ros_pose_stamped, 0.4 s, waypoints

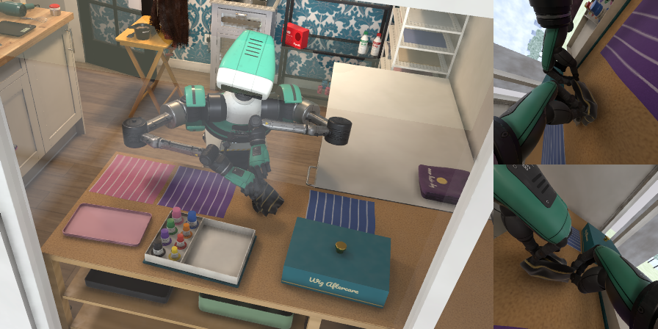R 558 -25 865, 9 31 -95, 48 82 31, 0, tips 15 46 121, 24 56 125, 6 52 123, -10 43 56, -22 42 51. L 479 25 868, 22 30 -93, -94 31 -12, 0, tips 15 -42 125, 27 -48 125, 5 -49 126, -10 -43 56, -22 -42 51. Base. Camera 1880 -330 1993, -79 17 -59, 16 99 7
right_pose: {position: {x: 0.5584, y: -0.0251, z: 0.8654}, orientation: {x: 0.249, y: 0.955, z: 0.163, w: 0.003}}
right_gripper: {position: 0.0000}
right_thumb: {thumb_x: 0.0153, thumb_y: 0.0461, thumb_z: 0.1214}
right_index: {index_x: 0.0239, index_y: 0.0559, index_z: 0.1248}
right_middle: {middle_x: 0.0062, middle_y: 0.0518, middle_z: 0.1228}
right_ring: {ring_x: -0.0105, ring_y: 0.0427, ring_z: 0.0561}
right_little: {little_x: -0.0220, little_y: 0.0420, little_z: 0.0509}
left_pose: {position: {x: 0.4789, y: 0.0246, z: 0.8679}, orientation: {x: -0.586, y: 0.788, z: 0.057, w: 0.180}}
left_gripper: {position: 0.0000}
left_thumb: {thumb_x: 0.0147, thumb_y: -0.0423, thumb_z: 0.1255}
left_index: {index_x: 0.0268, index_y: -0.0480, index_z: 0.1250}
left_middle: {middle_x: 0.0050, middle_y: -0.0487, middle_z: 0.1260}
left_ring: {ring_x: -0.0099, ring_y: -0.0431, ring_z: 0.0560}
left_little: {little_x: -0.0218, little_y: -0.0418, little_z: 0.0506}
base: {forward: 0.0000, left: 0.0000, turn_left: 0.000}

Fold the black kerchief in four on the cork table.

right_pose: {position: {x: 0.5452, y: -0.0498, z: 0.8409}, orientation: {x: 0.253, y: 0.957, z: 0.142, w: -0.004}}
right_gripper: {position: 0.0008}
right_thumb: {thumb_x: 0.0174, thumb_y: 0.0598, thumb_z: 0.1152}
right_index: {index_x: 0.0214, index_y: 0.0468, index_z: 0.1213}
right_middle: {middle_x: 0.0057, middle_y: 0.0472, middle_z: 0.1203}
right_ring: {ring_x: -0.0107, ring_y: 0.0428, ring_z: 0.0560}
right_little: {little_x: -0.0212, little_y: 0.0415, little_z: 0.0510}
left_pose: {position: {x: 0.4647, y: -0.0009, z: 0.8419}, orientation: {x: -0.590, y: 0.792, z: 0.043, w: 0.155}}
left_thumb: {thumb_x: 0.0180, thumb_y: -0.0703, thumb_z: 0.1137}
left_index: {index_x: 0.0201, index_y: -0.0359, index_z: 0.1195}
left_middle: {middle_x: 0.0050, middle_y: -0.0356, middle_z: 0.1185}
left_ring: {ring_x: -0.0101, ring_y: -0.0427, ring_z: 0.0557}
left_little: {little_x: -0.0214, little_y: -0.0418, little_z: 0.0505}
base: {forward: 0.0003, left: -0.0001, turn_left: -0.001}
